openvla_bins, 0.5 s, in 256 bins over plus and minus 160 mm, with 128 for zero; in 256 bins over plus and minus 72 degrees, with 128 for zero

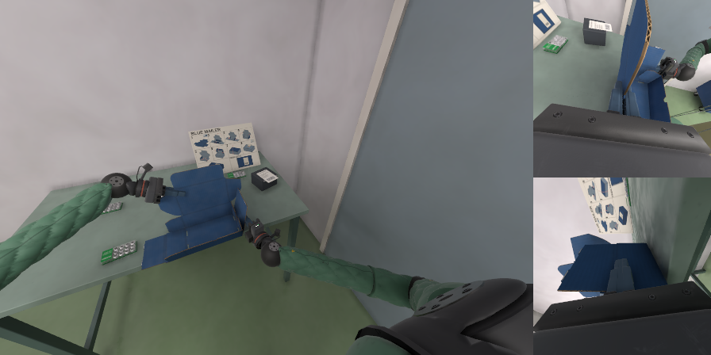R -96 182 795, -57 -48 67, 0 81 58, 0. L -347 63 730, 82 17 55, 40 51 -76, 3. Base. Camera 1527, 0 -81 -58

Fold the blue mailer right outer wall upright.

123 125 126 129 135 132 0 128 128 127 128 128 128 0 128 128 128
